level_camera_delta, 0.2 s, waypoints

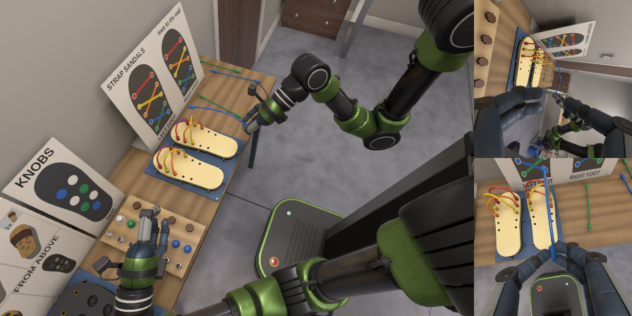R 51 603 458, -48 85 23, 44 1 90, 5, tips 0 -12 145, 12 10 147, -12 9 146. L -150 522 156, 5 34 94, 3 -94 34, 27, tips 0 23 129, 12 -22 131, -12 -21 131. Base. Camera 1586, 3 87 49, 100 -3 0

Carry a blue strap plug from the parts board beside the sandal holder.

R500529563500501498495t500507497i500494498m500496498 L500500500t500500500i500500500m500499500 B500500500
